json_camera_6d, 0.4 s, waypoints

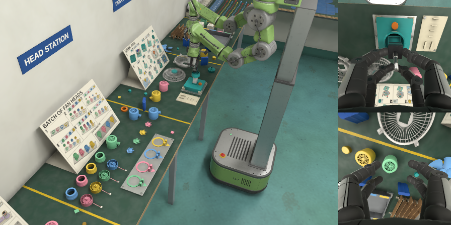R 170 -562 2315, -3 77 64, -100 -6 4, 53, tips 18 -35 147, 18 35 147, -18 34 147, -18 -35 147. L 153 -298 1988, -3 77 64, -37 58 -72, 22, tips 18 20 146, 18 -18 146, -18 -6 145, -18 3 146. Base. Camera 1197, 3 -77 -64
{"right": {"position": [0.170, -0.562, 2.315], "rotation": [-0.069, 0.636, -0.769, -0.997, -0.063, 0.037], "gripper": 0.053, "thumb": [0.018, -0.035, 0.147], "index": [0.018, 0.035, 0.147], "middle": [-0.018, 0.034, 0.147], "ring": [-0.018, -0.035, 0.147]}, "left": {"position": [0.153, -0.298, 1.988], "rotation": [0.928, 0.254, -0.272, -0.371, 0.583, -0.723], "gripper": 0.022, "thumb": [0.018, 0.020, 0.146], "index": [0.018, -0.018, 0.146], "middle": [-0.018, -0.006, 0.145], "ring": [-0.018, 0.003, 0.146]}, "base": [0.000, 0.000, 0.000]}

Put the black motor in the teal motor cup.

{"right": {"position": [0.169, -0.561, 2.314], "rotation": [-0.069, 0.636, -0.768, -0.997, -0.063, 0.037], "gripper": 0.053, "thumb": [0.018, -0.035, 0.147], "index": [0.018, 0.035, 0.147], "middle": [-0.018, 0.035, 0.147], "ring": [-0.018, -0.035, 0.147]}, "left": {"position": [0.161, -0.282, 1.999], "rotation": [0.925, 0.264, -0.273, -0.378, 0.574, -0.726], "gripper": 0.007, "thumb": [0.018, -0.002, 0.136], "index": [0.018, 0.013, 0.130], "middle": [-0.018, 0.022, 0.127], "ring": [-0.018, -0.026, 0.126]}, "base": [0.000, 0.000, 0.000]}
